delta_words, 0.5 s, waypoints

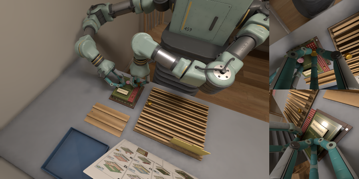R -55 538 427, 68 67 -30, -62 74 27, 0, tips 0 -9 146, 7 3 147, -6 3 146. L 32 531 424, 0 100 0, 92 0 -38, 15, tips 0 15 147, 14 -8 146, -14 -7 146. Base. Camera 588, 2 81 59, 100 -2 0

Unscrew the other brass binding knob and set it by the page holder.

R down 1t500503498i496499498m504498498 L left 1 up 2 cw 23 close 14t500501500i500501500m501500500 B500500500
